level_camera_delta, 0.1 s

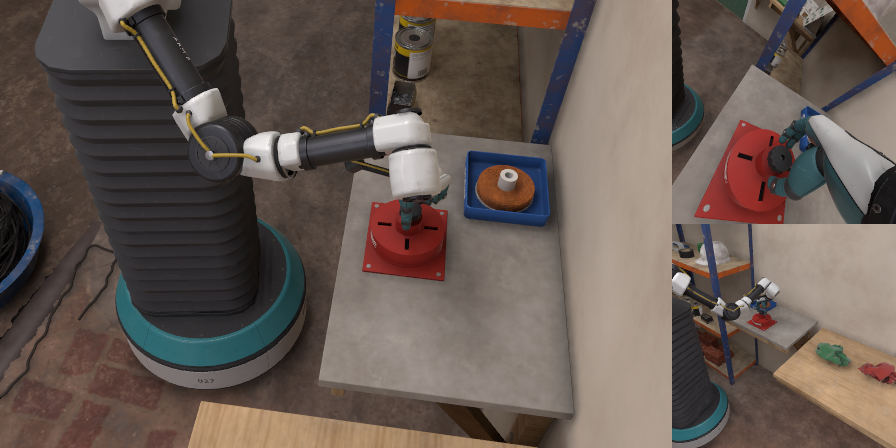R 145 933 814, 0 100 0, 34 0 94, 52, tips 14 13 124, 24 81 126, 6 80 125, -10 40 66, -21 39 60. Base. Camera 1884, 1 77 64, 100 -1 0

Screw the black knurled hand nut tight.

R500500499500500500497t501503500i500497500m500497500r500500500l499500500 B500500500
